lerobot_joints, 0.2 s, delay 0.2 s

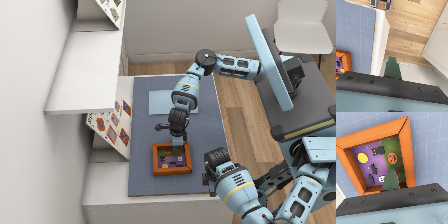R joints 126 16 -110 88 -82 68 67, 541 -39 35, 7 8 -99, 4 -100 -8, 0. L joints 119 58 -81 124 97 -98 67, 412 254 134, 0 0 -100, 0 100 0, 0. Torso joints 407. Base. Camera 580 979 1279, -1 -72 -70, -100 3 -2
{"right_j1.pos": 126.2, "right_j2.pos": 16.4, "right_j3.pos": -109.9, "right_j4.pos": 87.6, "right_j5.pos": -82.0, "right_j6.pos": 67.8, "right_j7.pos": 66.9, "right_grip.pos": 0, "left_j1.pos": 119.2, "left_j2.pos": 58.4, "left_j3.pos": -81.1, "left_j4.pos": 124.1, "left_j5.pos": 97.1, "left_j6.pos": -98.5, "left_j7.pos": 66.6, "left_grip.pos": 0, "t1.pos": 407.3, "forward.pos": 0.0, "left.pos": 0.0, "turn_left.pos": 0.0}

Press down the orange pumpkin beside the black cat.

{"right_j1.pos": 123.5, "right_j2.pos": 12.9, "right_j3.pos": -108.6, "right_j4.pos": 75.1, "right_j5.pos": -80.3, "right_j6.pos": 69.4, "right_j7.pos": 58.2, "right_grip.pos": 0, "left_j1.pos": 119.3, "left_j2.pos": 58.4, "left_j3.pos": -81.1, "left_j4.pos": 124.3, "left_j5.pos": 97.2, "left_j6.pos": -98.5, "left_j7.pos": 66.7, "left_grip.pos": 0, "t1.pos": 407.4, "forward.pos": 0.1, "left.pos": 0.1, "turn_left.pos": 0.0}
